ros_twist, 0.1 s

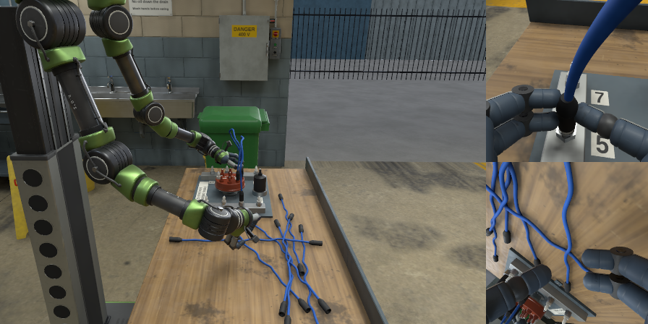R 572 -190 95, 16 57 -81, -71 -50 -50, 26, tips 0 -22 129, 12 21 131, -12 21 131. L 566 462 81, 89 11 -45, 9 -99 -6, 10, tips 0 14 127, 12 -13 129, -12 -13 129. Base. Camera 555 -1206 750, 1 93 -36, 100 0 1

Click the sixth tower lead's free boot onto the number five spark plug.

right_twist: {linear: {x: 0.000, y: 0.000, z: 0.000}, angular: {x: 0.00, y: 0.00, z: 0.00}}
right_gripper: {position: 0.026}
right_thumb: {thumb_x: 0.000, thumb_y: 0.000, thumb_z: 0.000}
right_index: {index_x: 0.000, index_y: 0.000, index_z: 0.000}
right_middle: {middle_x: 0.000, middle_y: 0.000, middle_z: 0.000}
left_twist: {linear: {x: -0.004, y: -0.003, z: 0.015}, angular: {x: 0.00, y: 0.00, z: 0.00}}
left_gripper: {position: 0.000}
left_thumb: {thumb_x: 0.000, thumb_y: 0.000, thumb_z: 0.000}
left_index: {index_x: 0.000, index_y: 0.000, index_z: 0.000}
left_middle: {middle_x: 0.000, middle_y: 0.000, middle_z: 0.000}
cmd_vel: {linear: {x: 0.000, y: 0.000}, angular: {z: 0.00}}
